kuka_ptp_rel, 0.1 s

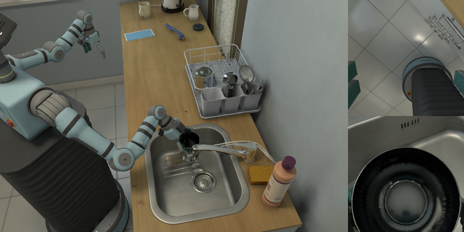R joints 7 48 100 12 -94 72, 377 -554 179, 21 -59 -78, -94 -34 1, 90. L joints 69 0 46 0 -115 0, 552 212 273, 0 0 -100, 0 -100 0, 120. Torso joints 350. Camera -233 -958 1189, 52 42 -74, 58 -81 -5

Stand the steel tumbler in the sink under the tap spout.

R: PTP_REL {A1 -1.71, A2 0.10, A3 -2.71, A4 -0.36, A5 2.24, A6 2.46}
R: GRIP(82.0)
L: PTP_REL {A1 0.04, A2 0.01, A3 -0.12, A4 0.01, A5 0.07, A6 -0.01}
